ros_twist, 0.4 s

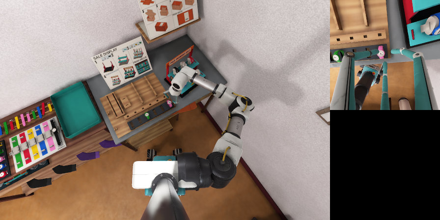R 534 -66 118, 12 11 -99, -12 -99 -12, 43, tips 0 -28 199, 24 14 200, -24 14 200. Base. Camera 36 -9 1154, 36 0 -93, -2 -100 0

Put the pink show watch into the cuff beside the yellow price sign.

twist: {linear: {x: -0.022, y: 0.029, z: -0.032}, angular: {x: -0.26, y: 0.14, z: 1.11}}
gripper: {position: 0.043}
thumb: {thumb_x: 0.000, thumb_y: 0.000, thumb_z: 0.000}
index: {index_x: 0.000, index_y: 0.000, index_z: 0.000}
middle: {middle_x: 0.000, middle_y: 0.000, middle_z: 0.000}
cmd_vel: {linear: {x: 0.000, y: 0.000}, angular: {z: 0.000}}
